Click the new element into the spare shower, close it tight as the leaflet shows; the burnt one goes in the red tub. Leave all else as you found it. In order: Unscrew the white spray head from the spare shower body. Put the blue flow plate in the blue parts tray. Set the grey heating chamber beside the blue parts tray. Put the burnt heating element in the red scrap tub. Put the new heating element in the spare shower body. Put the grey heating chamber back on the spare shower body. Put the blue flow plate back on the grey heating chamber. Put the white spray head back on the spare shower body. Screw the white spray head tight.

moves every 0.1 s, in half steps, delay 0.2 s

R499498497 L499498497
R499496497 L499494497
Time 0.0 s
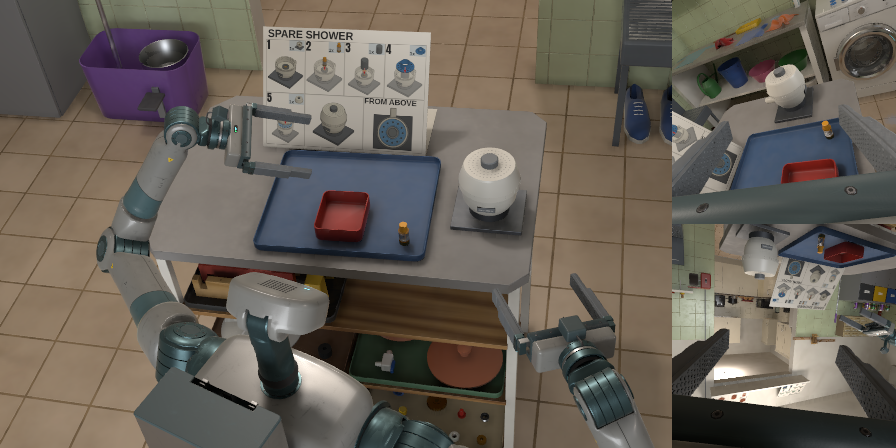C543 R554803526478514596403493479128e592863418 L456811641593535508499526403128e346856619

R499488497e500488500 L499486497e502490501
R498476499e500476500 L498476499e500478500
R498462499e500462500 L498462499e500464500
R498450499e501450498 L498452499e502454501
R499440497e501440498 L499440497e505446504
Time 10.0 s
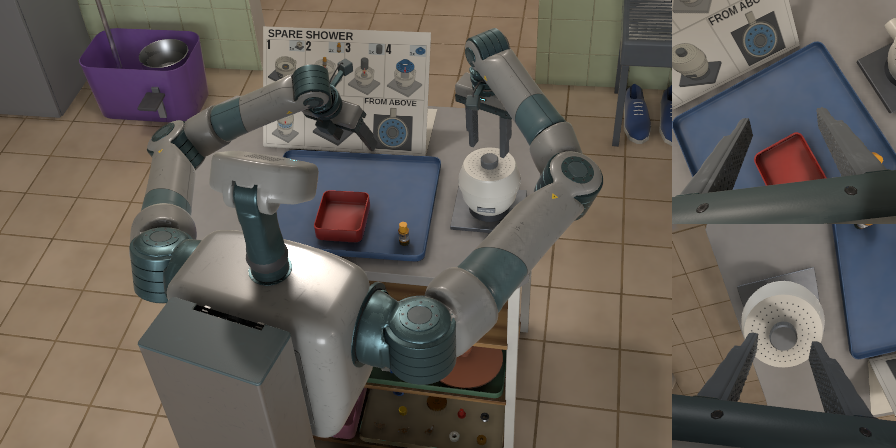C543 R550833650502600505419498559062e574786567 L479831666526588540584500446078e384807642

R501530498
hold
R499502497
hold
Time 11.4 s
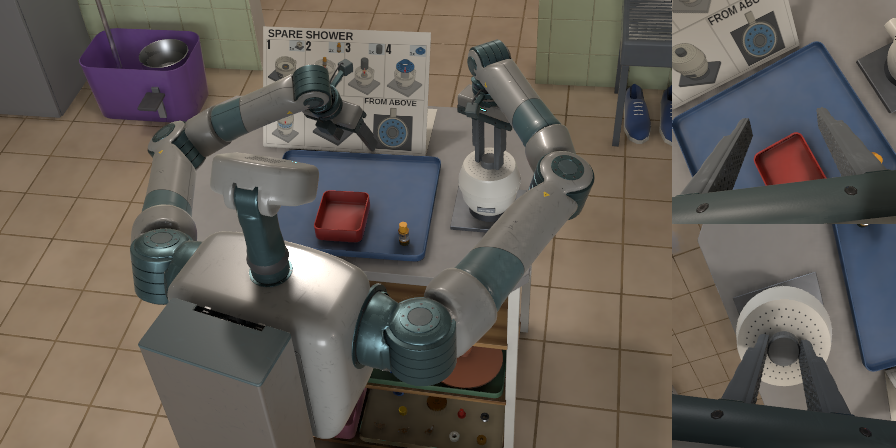C543 R550842651500600500422501562037e572788569 L479831666526588540584500446078e385807642

R499498497502428501500
R499496497500404500500
R499496497499388502500
R496496498499378502500
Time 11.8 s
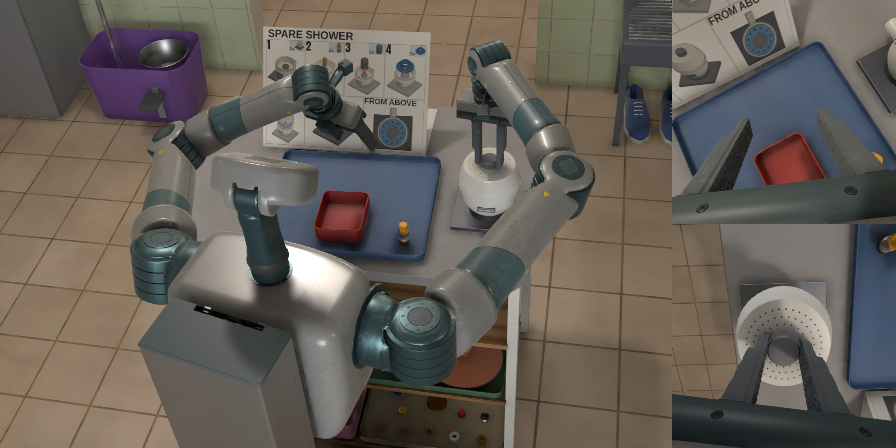C543 R550842651501600500406501534037e572787569 L479831666526588540584500446078e385807642

R496496498499376502500
R496496498499374502500
R496496498499374502500
R496496498499374502500
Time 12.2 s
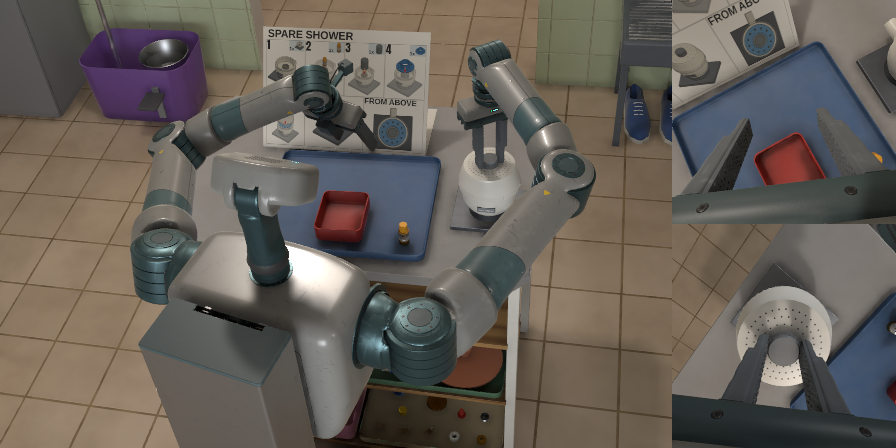C543 R551842651501600500408501461037e572786569 L479831666526588540584500446078e385807642

R496496498500374500500
R495496496500374500500
R495496496500374500500
R495496496500374500500
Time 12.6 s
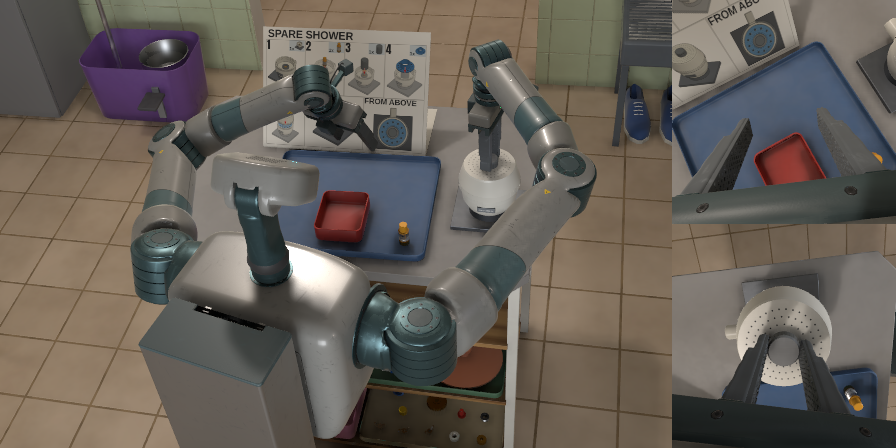C543 R551841651500600500461501408037e572785569 L479831666526588540584500446078e385807642

R495496496500374500500
R495496496498374499500
R495496496498374499500
R495496496498374499500
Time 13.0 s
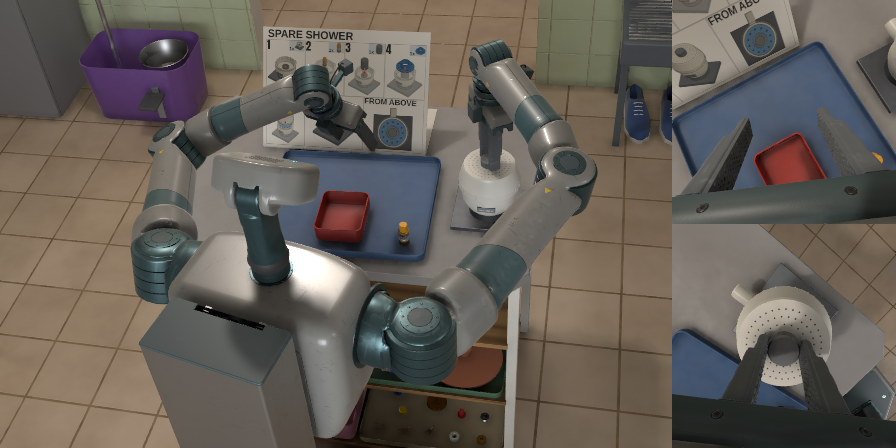C543 R551841651500600501537501407037e573785568 L479831666526588540584500446078e384807642

R495496496498374499500
R496496494498376499500
R496496494498382499500
R496498494498418499500
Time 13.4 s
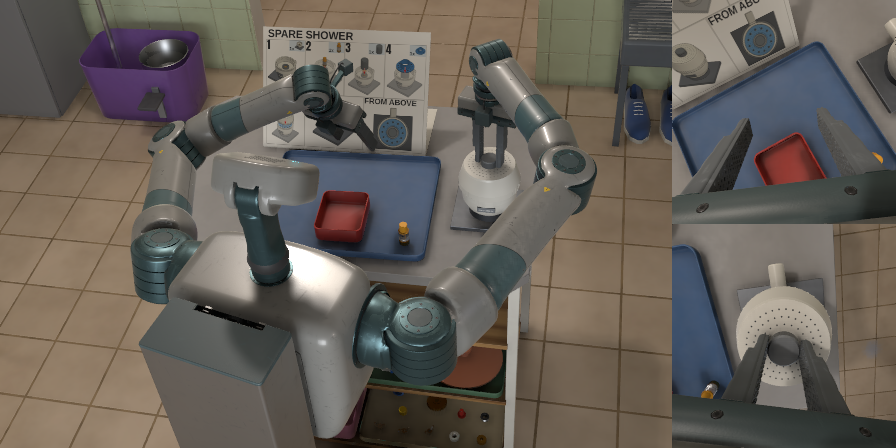C543 R551841651500600501591500459037e573784568 L479831666526588540584500446078e384807642

R496498494498458499500
hold
hold
hold
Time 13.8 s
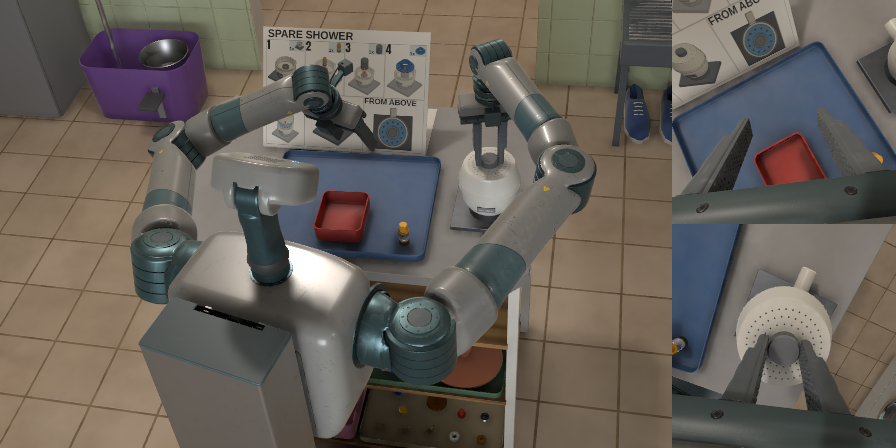C543 R550841651500600500600500504037e572784568 L479831666526588540584500446078e384807642

R499498497500500500500
hold
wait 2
R499498497500500500500
hold
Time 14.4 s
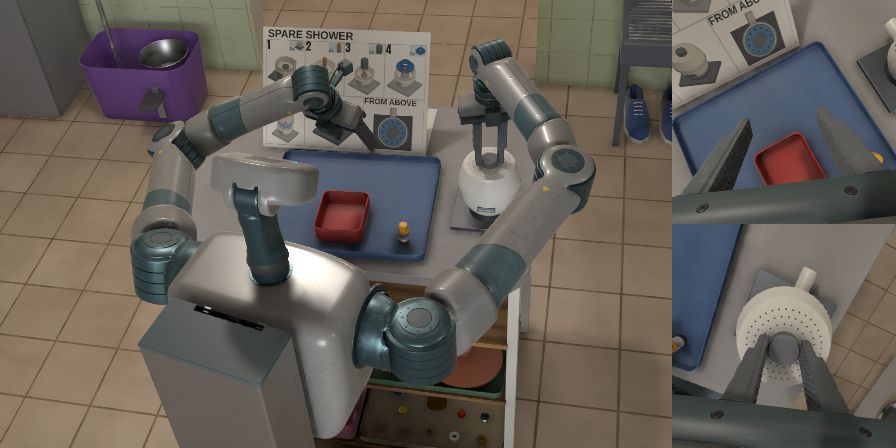C543 R550841651499600500600500505037e572784569 L479831666526588540584500446078e384807642

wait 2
R499498497500504500510
R498498495500518500500
R498498495498538499500
R499498493498574499500
R500498496500604500500
R499498497500624500500
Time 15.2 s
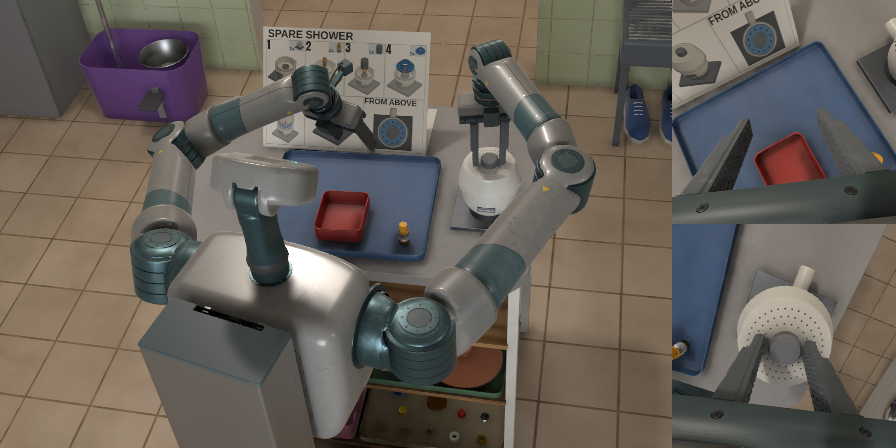C543 R550841651500600500600500495047e572784569 L479831666526588540584500446078e385807642

R501498498500632500500
R499498497500634500500
R499498497500634500500
R499498497500634500500
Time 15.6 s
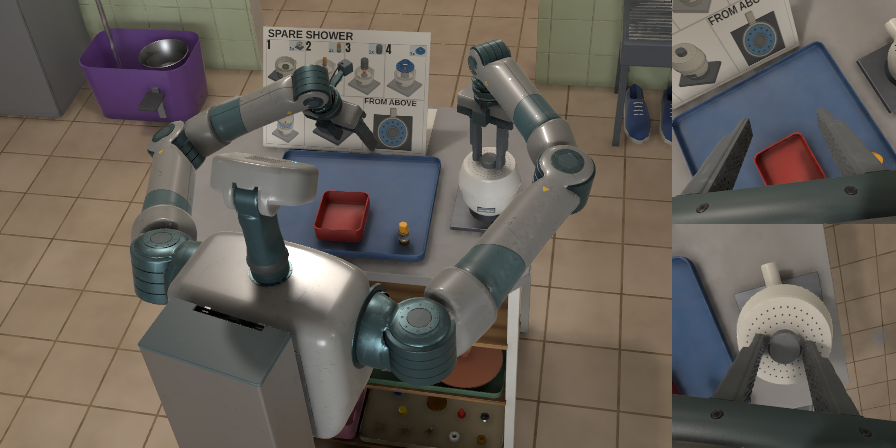C543 R550841651500600500574500433047e572784569 L479831666526588540584500446078e385807642

R502498496500634500500
R499498497500634500500
R499498497500634500500
R499498497500636500500
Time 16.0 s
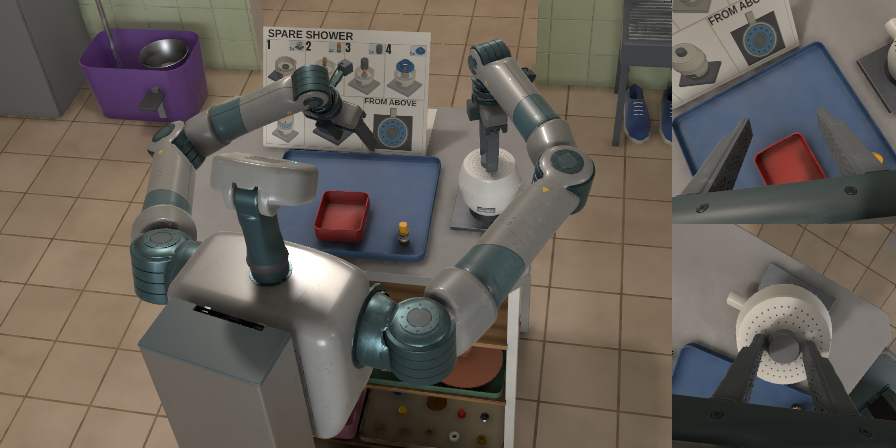C543 R550841651500600500501500400047e572784569 L479831666526588540584500446078e385807642

R500498496500636500500
R500498496500634500500
R499498497500634500500
R501498498501634498500
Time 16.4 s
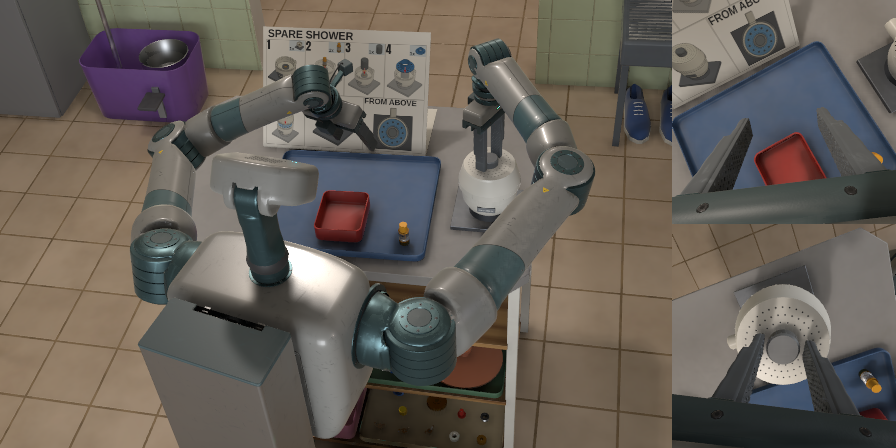C543 R550841651500600500427500432047e572785569 L479831666526588540584500446078e385807642

R501498498501634498500
R499498497500634500500
R499498497500634500500
R499498497500634500500
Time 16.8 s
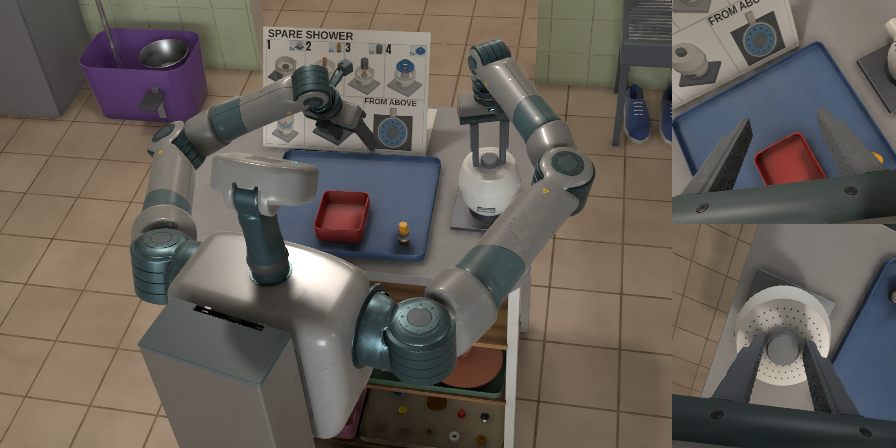C543 R550841651500600500400500508047e572785569 L479831666526588540584500446078e385807642

R499498497500634500500
R499498497500634500500
R501498498500634500500
R501498498500634500500e492512503
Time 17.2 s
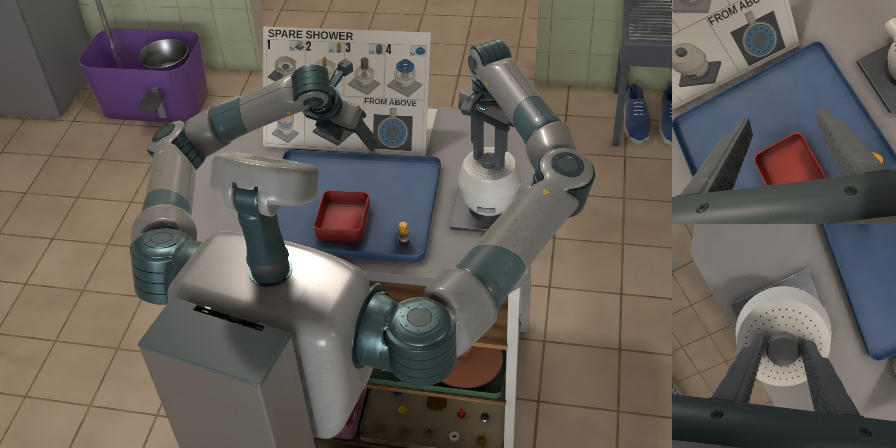C543 R550841651500600500438500578047e572786569 L479831666526588540584500446078e385807642

R499498497500626500500
R500498496500588500500
R500498496501546498500
hold
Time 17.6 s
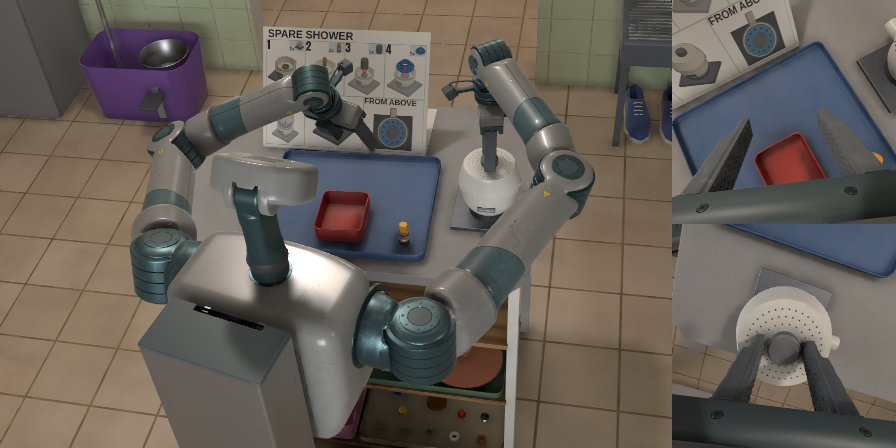C543 R550841651500600500514500599047e572787569 L479831666526588540584500446078e384807642

hold
hold
R499498497500482500460
R499498497500460500460
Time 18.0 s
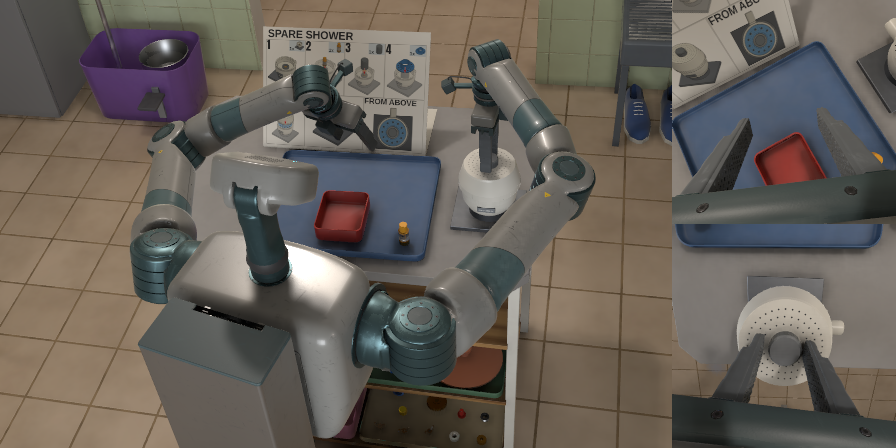C543 R550841651500600500534499594047e572788569 L479831666526588540584500446078e384807642

R498498495499424502463
R498498495500394500500
R498498495500374500500
R497498497500368500500
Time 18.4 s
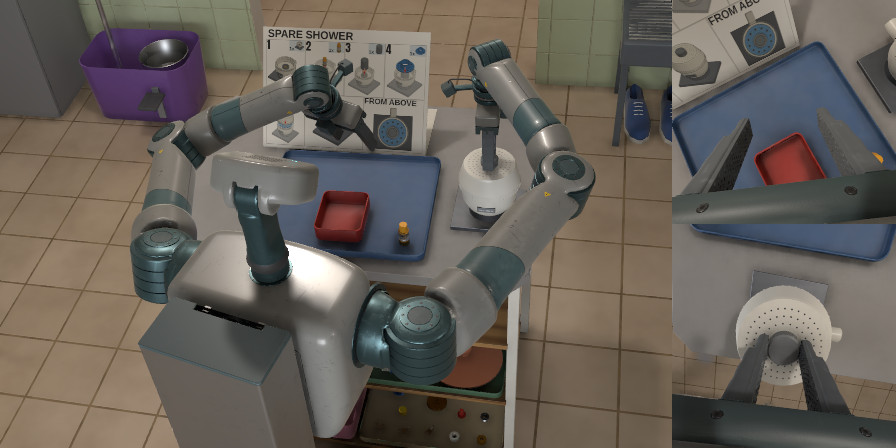C543 R550841651500600500513500599037e572787569 L479831666526588540584500446078e384807642

R499498497500366500500
R499498497500366500500
R499498497500364500500
R499498497500366500500
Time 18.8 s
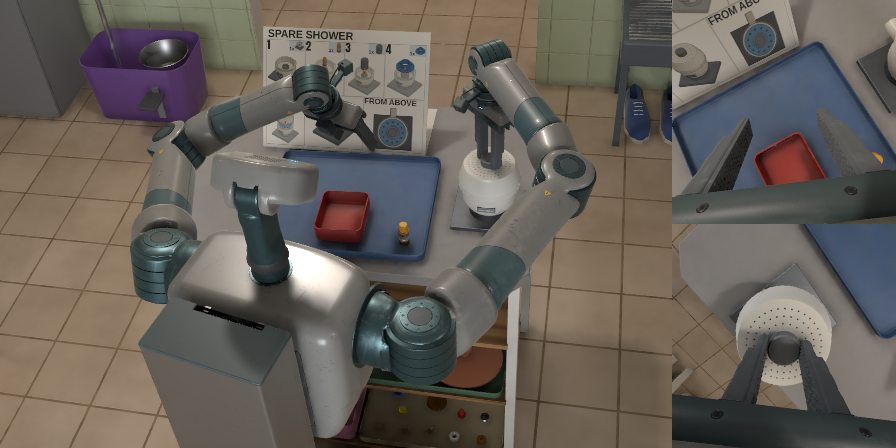C543 R550841651500600500440500580037e572786569 L479831666526588540584500446078e384807642

R497498497500366500500
R497498497501366498500
R497498497501366498500
R497498497501366498500
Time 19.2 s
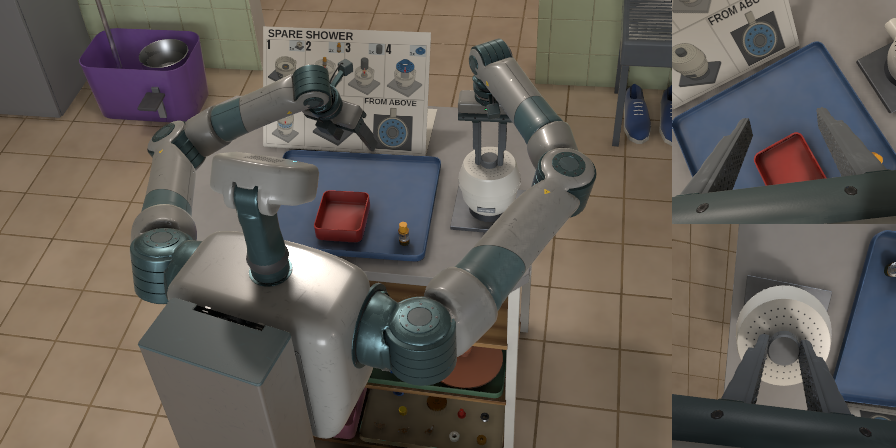C543 R550841651500600500400500509037e572785569 L479831666526588540584500446078e384807642

R497498497501366498500
R497498497501366498500
R497498497501366498500
R497498497501366498500
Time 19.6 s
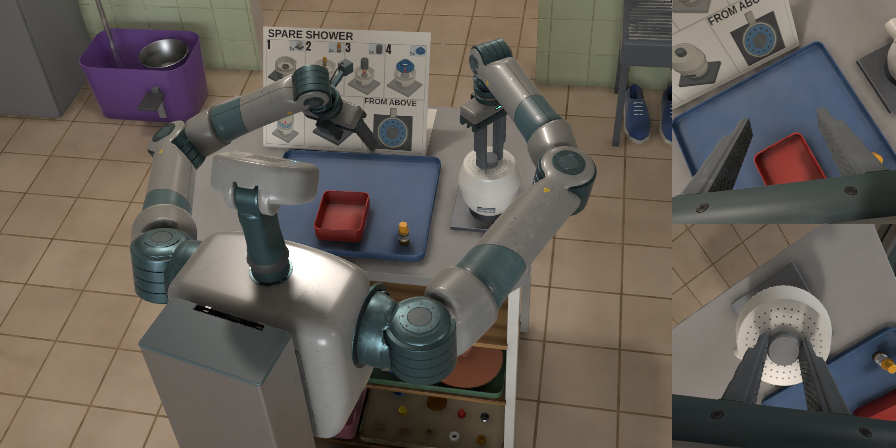C543 R551841651500600500425500433037e572784569 L479831666526588540584500446078e384807642

R497498497500366500500
R495498496500366500500
R495498496500364500500
R495498496500364500500
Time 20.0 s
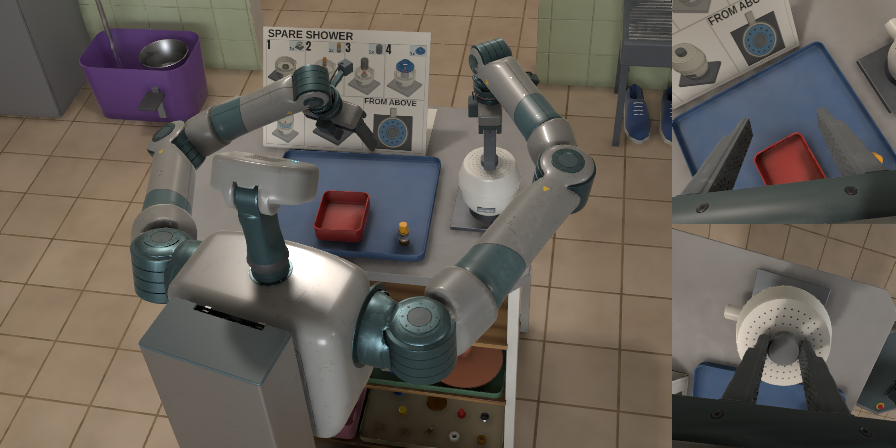C543 R551841651500600500498500400037e572784569 L479831666526588540584500446078e384807642

R495498496500366500500
R495498496500366500500
R495498496500366500500
R496498494500374500500
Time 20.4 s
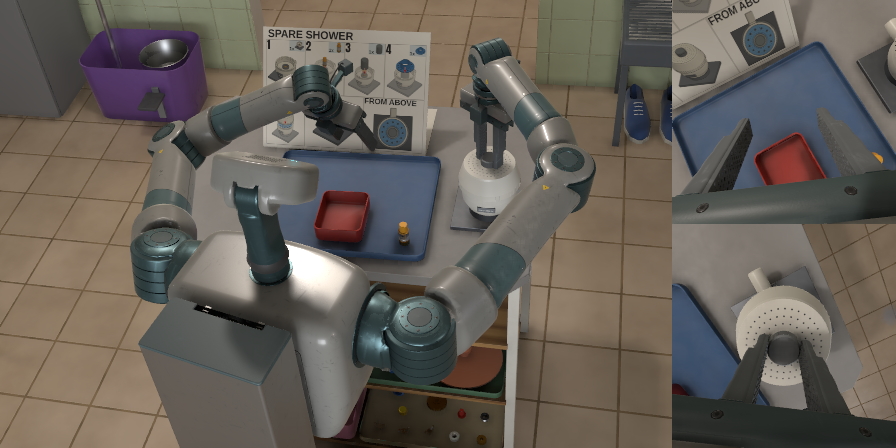C543 R551841651500600500572500431037e572783569 L479831666526588540584500446078e384807642

R496498494500412500500
R498498495500454500500
hold
hold
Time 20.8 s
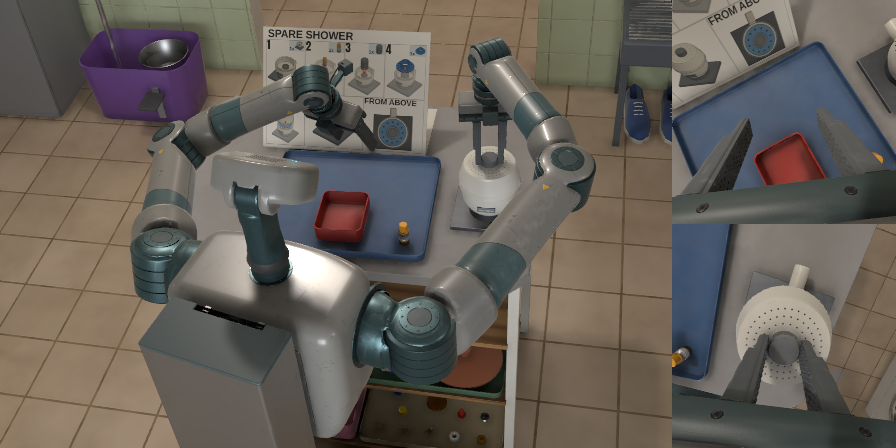C543 R551841651500600500600500498037e572782569 L479831666526588540584500446078e384807642

hold
R499498497
hold
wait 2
R498498495500518500510
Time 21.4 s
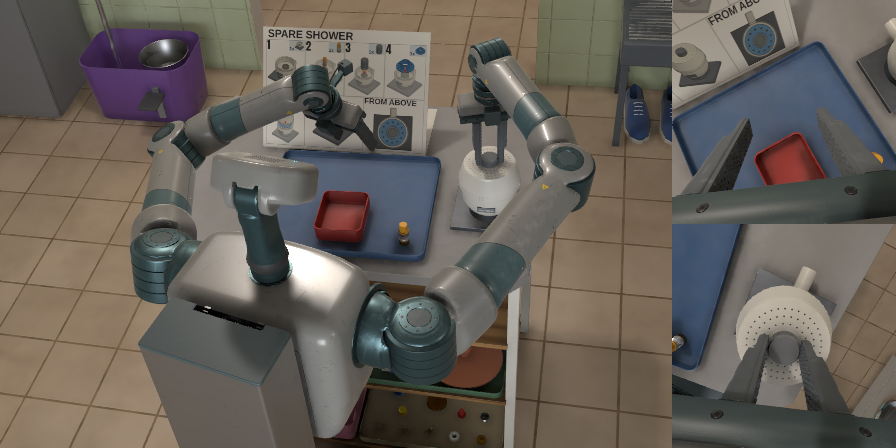C543 R551841651500600500600500505037e572782569 L479831666526588540584500446078e384807642

R498498495500540500500
R498498495500576500500
R500498496500606500500
R499498497500624500500
R501498498502632501500
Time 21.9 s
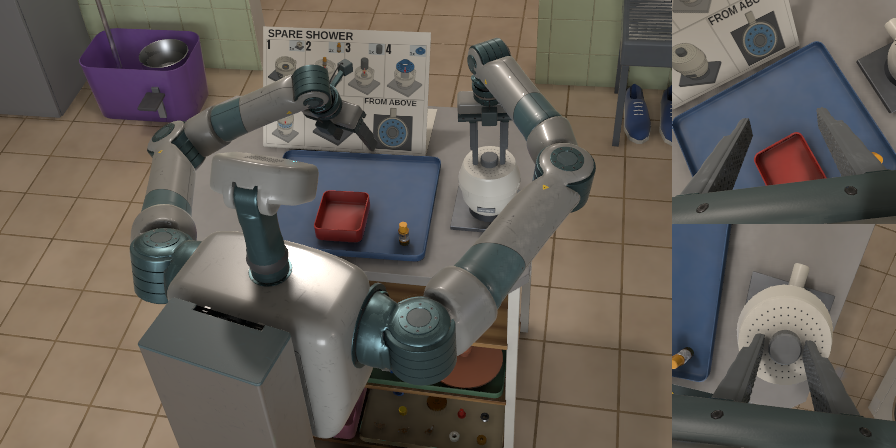C543 R550841651500600500599500483047e572783569 L479831666526588540584500446078e384807642

R499498497502634501500
R499498497502634501500
R499498497500634500500
R501498498500634500500
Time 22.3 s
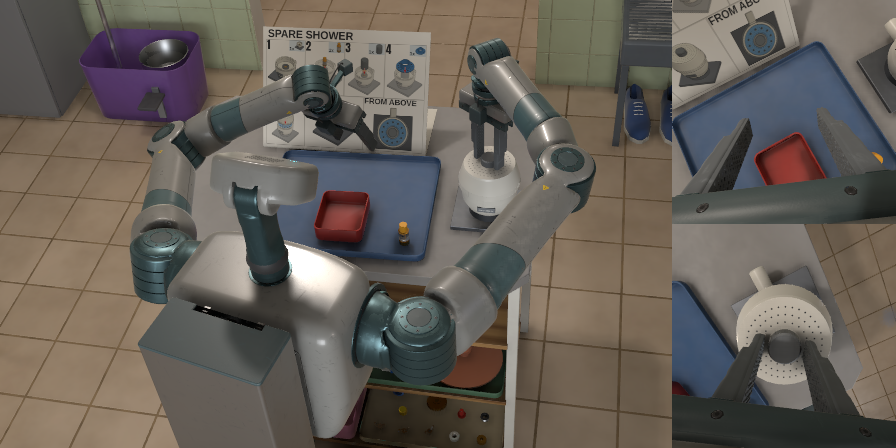C543 R550841651500600500558500419047e572783568 L479831666526588540584500446078e384807642

R501498498500634500500
R501498498500634500500
R499498497502634501500
R499498497502634501500
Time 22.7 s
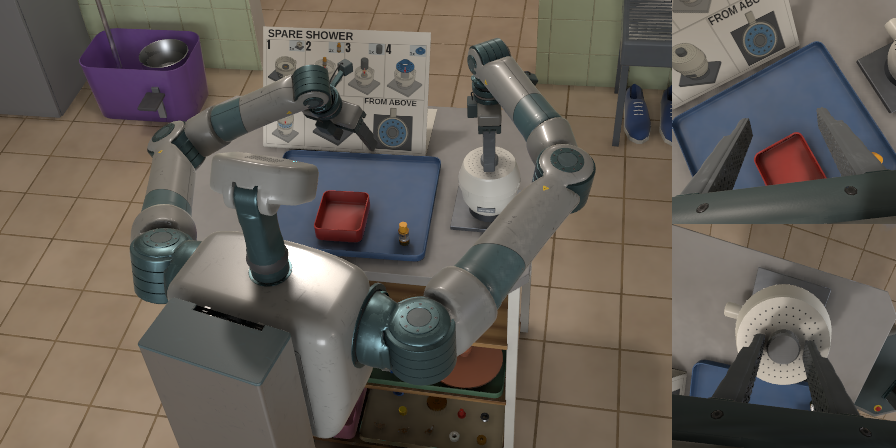C543 R550841651500600500480500402047e572783569 L479831666526588540584500446078e384807642

R499498497500634500500
R500498496500636500500
R499498497500636500500
R499498497500634500500
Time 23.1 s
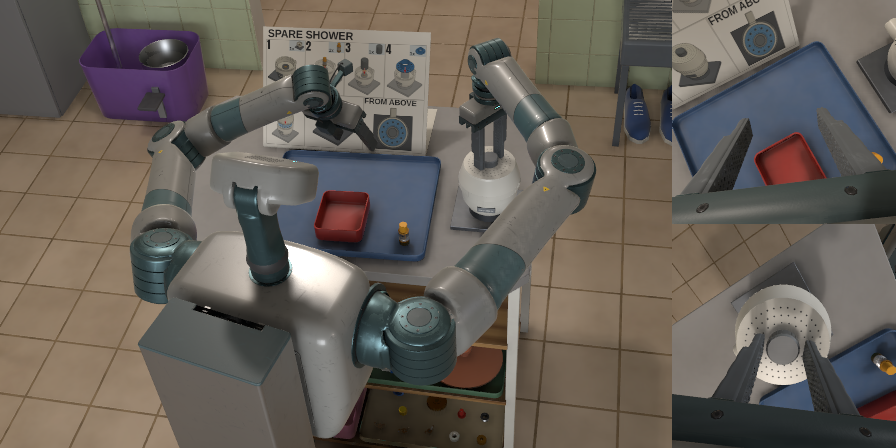C543 R550841651500600500414500448047e572784569 L479831666526588540584500446078e384807642

R499498497500634500500
R500498496500634500500
R500498496500634500500
R502498496500634500500
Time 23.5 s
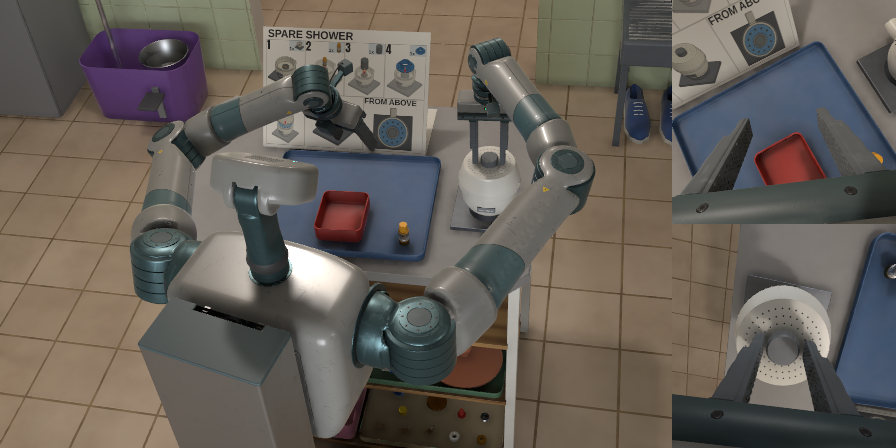C543 R550841651500600500404500528047e572784569 L479831666526588540584500446078e384807642

R501498498500634500500
R499498497500634500500
R499498497500634500500
R499498497500626500500
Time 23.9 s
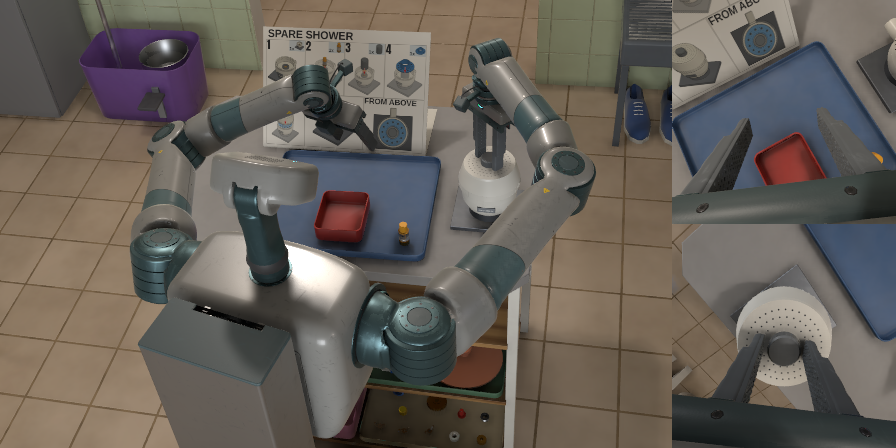C543 R550841651500600500455500590047e572785569 L479831666526588540584500446078e384807642

R501498498500588500500
R499498497500546500500
hold
hold
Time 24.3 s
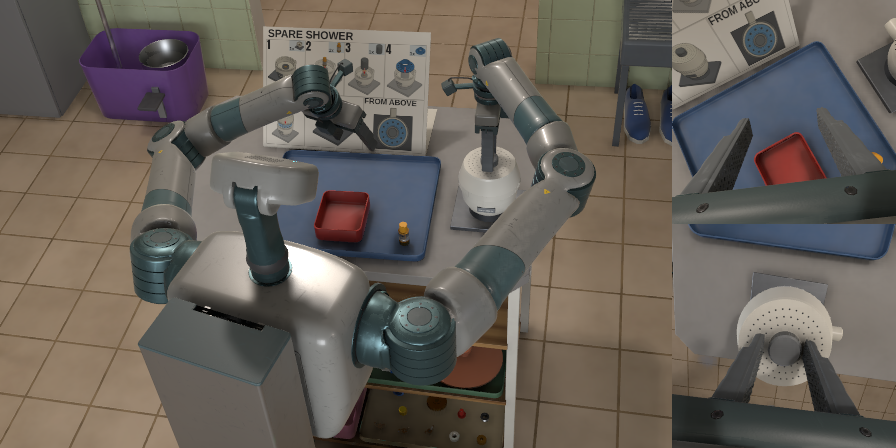C543 R550841651500600500528500596047e572786569 L479831666526588540584500446078e384807642

hold
R501498498500482500460
R501496498500462500460
R499496497501426498460
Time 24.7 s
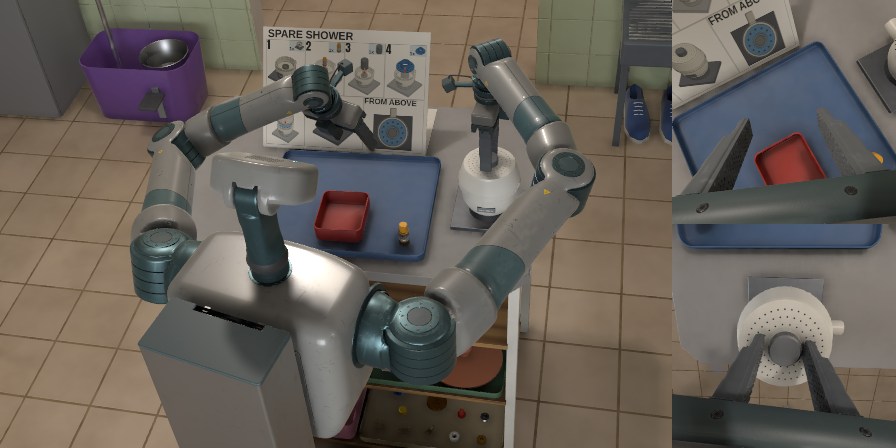C543 R550841651500600500534500594047e572786569 L479831666526588540584500446078e384807642

R500496496501394498490
R500496496500374500490
R500496496500366500490
R500496496500366500500
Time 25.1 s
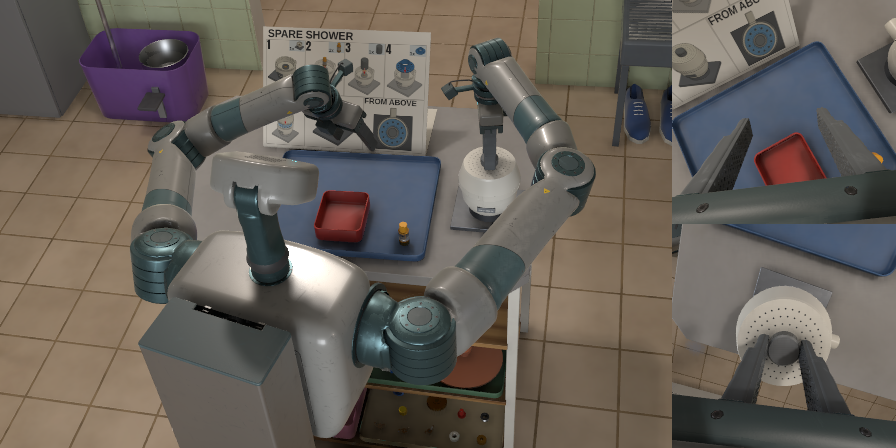C543 R550841651500600500496500600037e572785569 L479831666526588540584500446078e384807642

R499496497500366500500
R499496497500366500500
R499496497500366500500
R499496497500366500500
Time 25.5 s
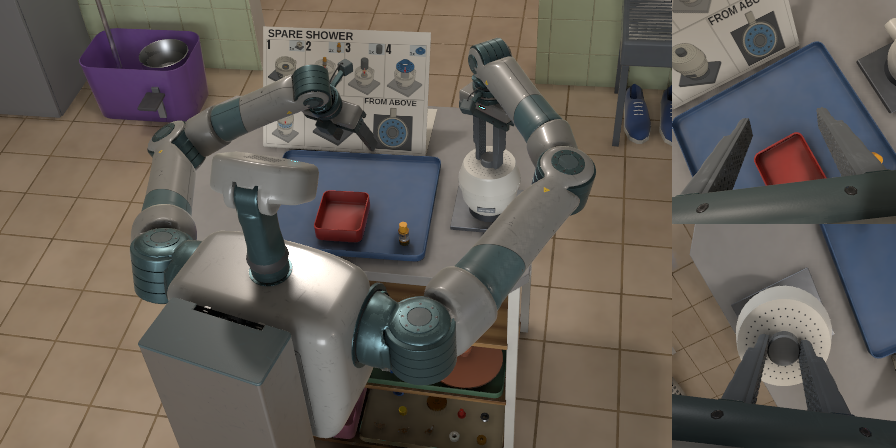C543 R550841651500600500424500565037e572784569 L479831666526588540584500446078e384807642

R497496497500366500500
R497496497500366500500
R497496497500366500500
R497496497500366500500
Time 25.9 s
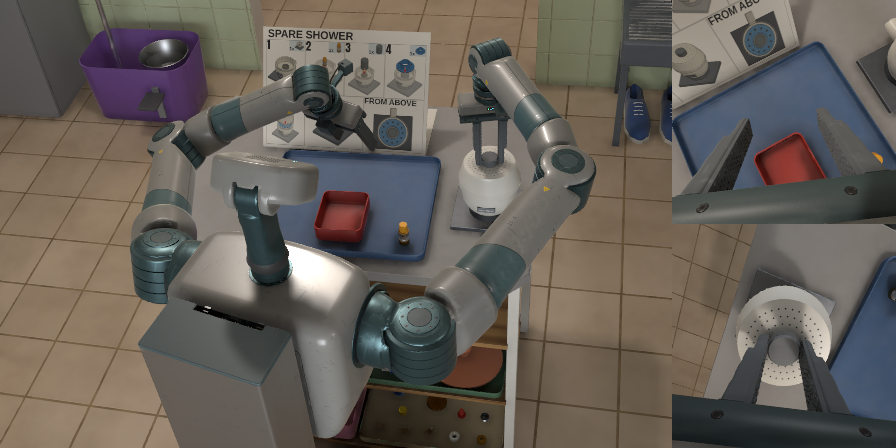C543 R551840651500600500401500489037e572784569 L479831666526588540584500446078e384807642

R497496497500366500500
R497496497500366500500
R497496497500366500500
R495496496500366500500
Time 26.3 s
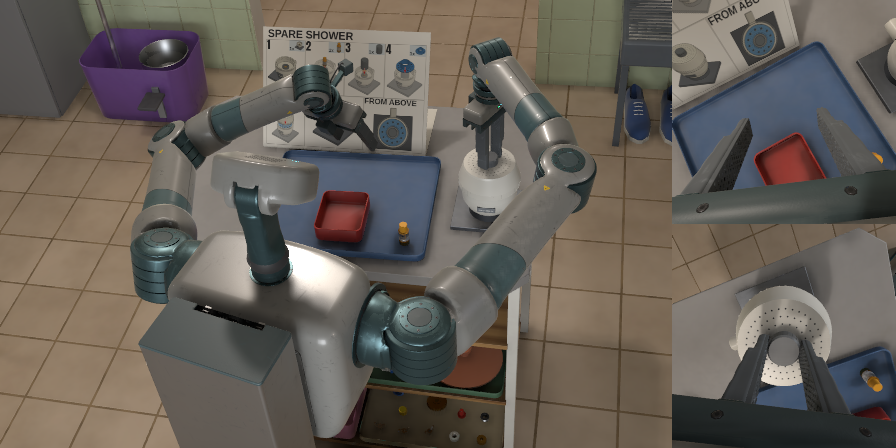C543 R551840651500600500441500419037e572783568 L479831666526588540584500446078e384807642

R495496496500366500500
R495496496500366500500
R495496496500366500500
R495496496500366500500
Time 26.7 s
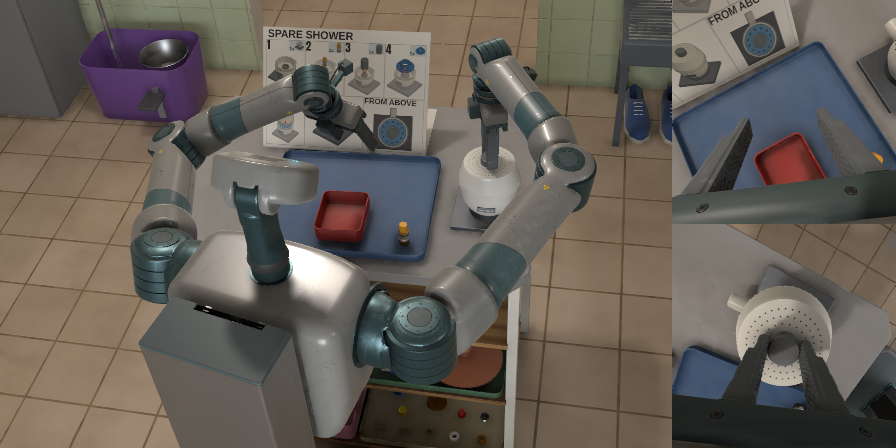C543 R551840651500600500519500402037e572783568 L479831666526588540584500446078e384807642

R495496496500366500500
R496496494500366500500
R496496494500372500500
R496496494500410500500
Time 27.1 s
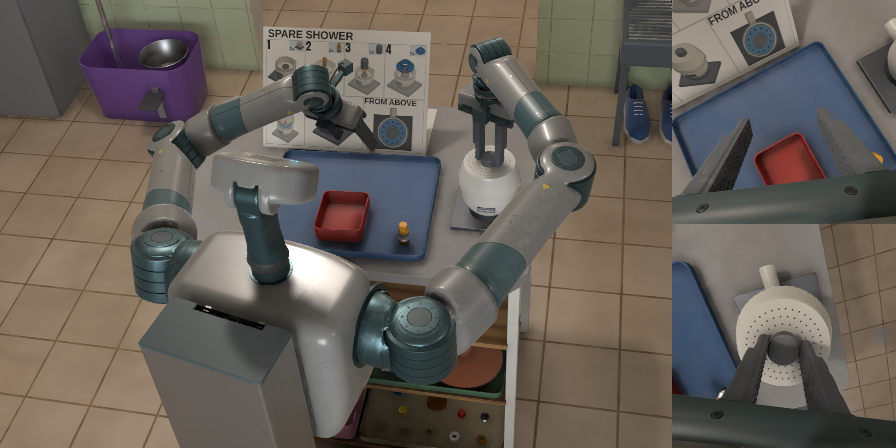C543 R551840651500600500585500447037e572782568 L479831666526588540584500446078e384807642

hold
hold
hold
hold
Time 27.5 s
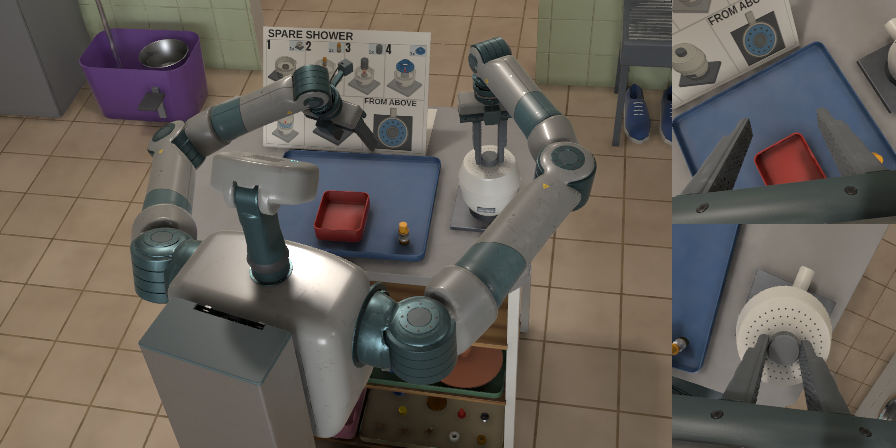C543 R550840651500600500600500503037e572782568 L479831666526588540584500446078e384807642

R499498497
hold
hold
hold
R499498497500500500500
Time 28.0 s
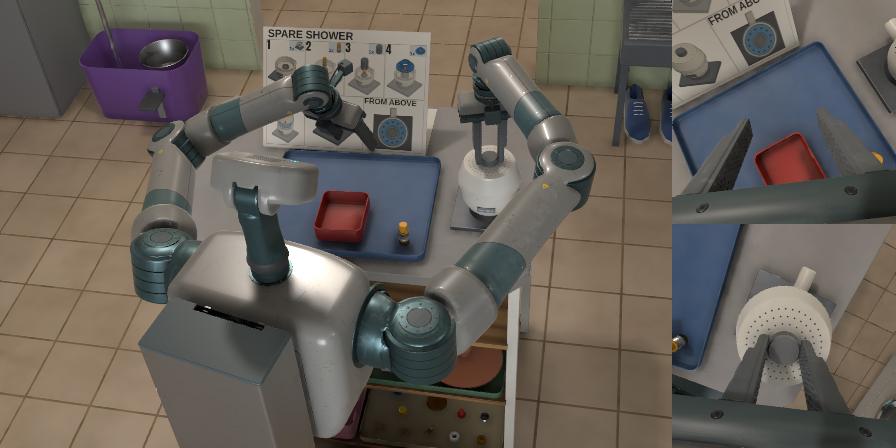C543 R550840651500600500600500504037e572782568 L479831666526588540584500446078e384807642

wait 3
R499498497500502500510
R500498496500516500500
R498498495500538500500
R498498495500570500500
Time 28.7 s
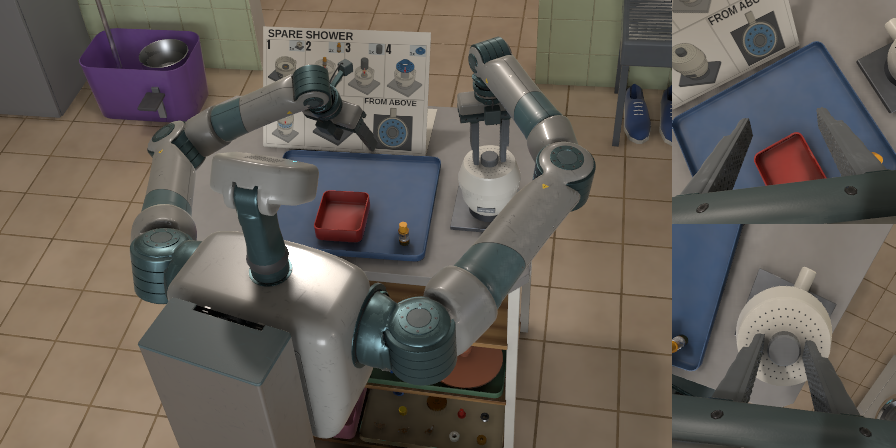C543 R550840651500600500600500503047e572782569 L479831666526588540584500446078e384807642

R500498496500598500500
R500498496500616500500
R499498497500624500500
R499498497500626500500
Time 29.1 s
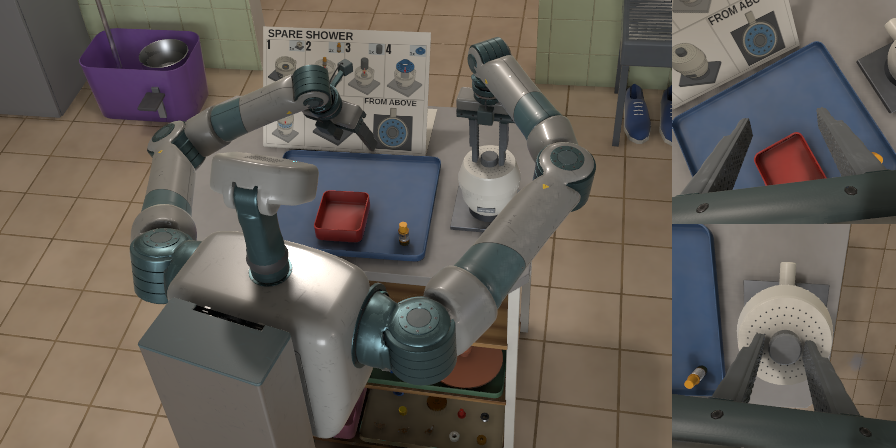C543 R550840651500600500592500460047e572782568 L479831666526588540584500446078e384807642

R499496497500626500500
R499496497500626500500
R499498497502626501500
R501498498502626501500
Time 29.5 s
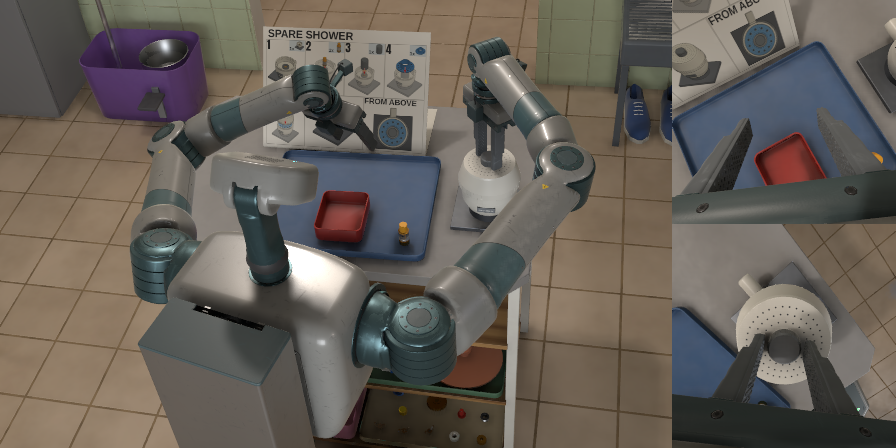C543 R550840651500600500538500407047e572782569 L479831666526588540584500446078e384807642

R501498498500624500500
R501498498500624500500
R499498497500624500500
R499498497500626500500
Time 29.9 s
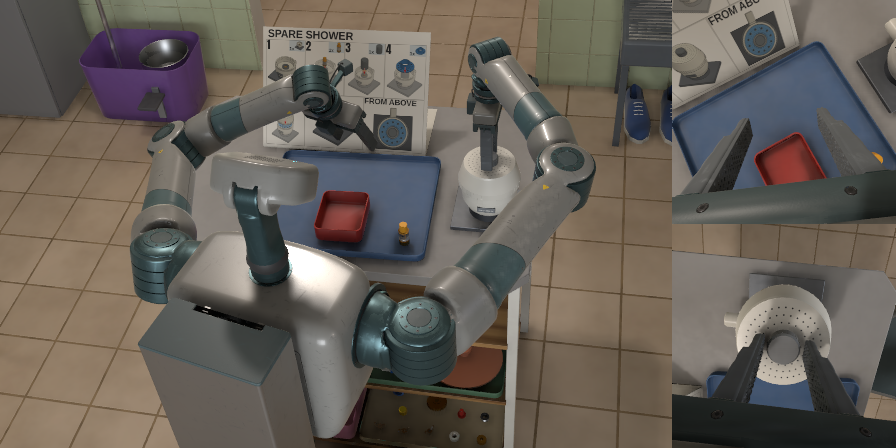C543 R550840651500600500463500407047e572782569 L479831666526588540584500446078e384807642

R499498497500626500500
R499498497502626501500
R499498497503626499500
R502496496500626500500
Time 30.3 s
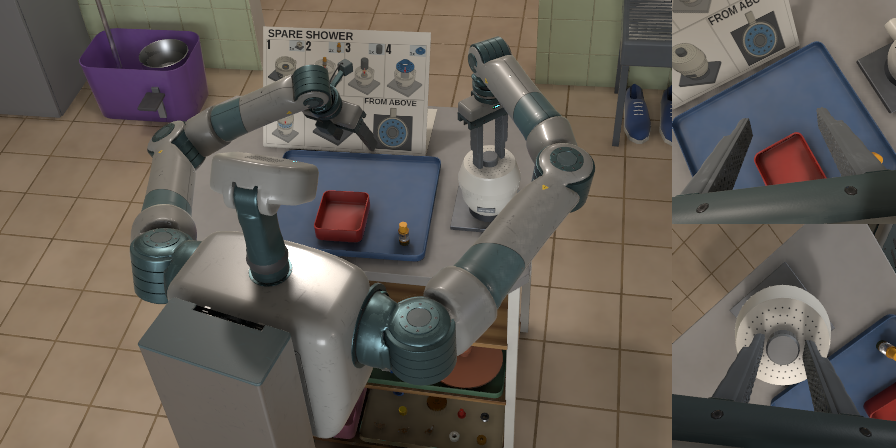C543 R550840651500600500409500460047e572783569 L479831666526588540584500446078e384807642

R501498498500624500500
R501498498500624500500
R499498497500626500500
R500498496500626500500
